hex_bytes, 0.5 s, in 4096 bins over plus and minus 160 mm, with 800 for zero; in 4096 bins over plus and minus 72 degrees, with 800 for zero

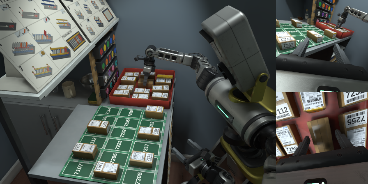R 16 736 1269, -17 98 3, 18 1 98, 76. L 153 705 658, -54 0 84, 84 0 54, 73. Base. Camera 783, -3 54 84, 100 5 0

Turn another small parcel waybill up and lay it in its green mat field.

7EE8008AB8008008004F2800800800800800800561800800800
